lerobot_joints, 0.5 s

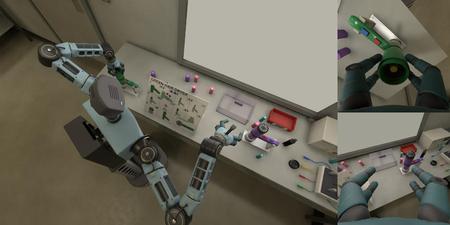R joints 94 107 -69 133 -100 60 -59, 459 -394 1171, 82 0 -58, 1 -100 0, 74, tips 19 -45 131, 19 45 131, -19 45 131, -19 -45 131. L joints 35 136 -52 136 -68 60 160, 257 435 986, 1 1 -100, -88 47 -1, 46, tips 19 31 131, 19 -31 131, -19 -31 131, -19 31 131. Torso joints 699. Base. Camera 61 -414 1997, 25 33 -91, 77 -64 -2
{"right_j1.pos": 94.0, "right_j2.pos": 107.2, "right_j3.pos": -69.3, "right_j4.pos": 133.0, "right_j5.pos": -99.8, "right_j6.pos": 59.9, "right_j7.pos": -59.3, "right_grip.pos": 66, "right_thumb_x.pos": 18.6, "right_thumb_y.pos": -45.2, "right_thumb_z.pos": 131.4, "right_index_x.pos": 18.6, "right_index_y.pos": 44.9, "right_index_z.pos": 131.1, "right_middle_x.pos": -18.6, "right_middle_y.pos": 44.5, "right_middle_z.pos": 131.1, "right_ring_x.pos": -18.6, "right_ring_y.pos": -44.9, "right_ring_z.pos": 131.0, "left_j1.pos": 34.9, "left_j2.pos": 135.6, "left_j3.pos": -51.6, "left_j4.pos": 136.4, "left_j5.pos": -68.3, "left_j6.pos": 60.0, "left_j7.pos": 160.3, "left_grip.pos": 41, "left_thumb_x.pos": 18.9, "left_thumb_y.pos": 30.9, "left_thumb_z.pos": 130.8, "left_index_x.pos": 18.6, "left_index_y.pos": -31.1, "left_index_z.pos": 131.0, "left_middle_x.pos": -18.6, "left_middle_y.pos": -31.3, "left_middle_z.pos": 131.1, "left_ring_x.pos": -18.6, "left_ring_y.pos": 30.8, "left_ring_z.pos": 130.8, "t1.pos": 699.0, "forward.pos": 0.0, "left.pos": 0.0, "turn_left.pos": 0.0}

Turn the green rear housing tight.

{"right_j1.pos": 94.0, "right_j2.pos": 107.2, "right_j3.pos": -69.3, "right_j4.pos": 133.0, "right_j5.pos": -99.8, "right_j6.pos": 59.9, "right_j7.pos": -59.3, "right_grip.pos": 67, "right_thumb_x.pos": 18.6, "right_thumb_y.pos": -45.4, "right_thumb_z.pos": 131.4, "right_index_x.pos": 18.6, "right_index_y.pos": 45.2, "right_index_z.pos": 131.1, "right_middle_x.pos": -18.6, "right_middle_y.pos": 44.8, "right_middle_z.pos": 131.1, "right_ring_x.pos": -18.6, "right_ring_y.pos": -45.4, "right_ring_z.pos": 130.9, "left_j1.pos": 34.9, "left_j2.pos": 135.6, "left_j3.pos": -51.6, "left_j4.pos": 136.4, "left_j5.pos": -68.3, "left_j6.pos": 60.0, "left_j7.pos": 160.2, "left_grip.pos": 23, "left_thumb_x.pos": 18.2, "left_thumb_y.pos": -5.5, "left_thumb_z.pos": 114.6, "left_index_x.pos": 18.6, "left_index_y.pos": 21.1, "left_index_z.pos": 101.0, "left_middle_x.pos": -18.6, "left_middle_y.pos": 20.6, "left_middle_z.pos": 101.2, "left_ring_x.pos": -18.6, "left_ring_y.pos": -20.1, "left_ring_z.pos": 101.8, "t1.pos": 699.0, "forward.pos": 0.0, "left.pos": 0.0, "turn_left.pos": 0.0}
